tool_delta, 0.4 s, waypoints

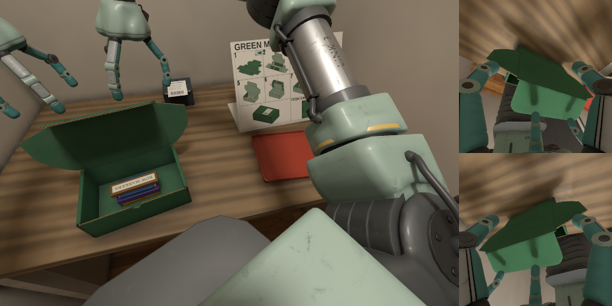R -216 227 413, -12 98 -17, 82 0 -57, 126, tips 0 -71 147, 62 35 147, -61 35 147. L -373 228 346, 21 98 -3, 15 0 99, 125, tips 0 71 147, 61 -35 147, -61 -35 147. Base. Head -36 49. Camera 1303, 0 75 66, 100 0 0

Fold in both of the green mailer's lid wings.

R505503532499501497503t500498500i500501500m499501500 L503498533501500503504t500501500i501499500m499499500 B500500500 E501500
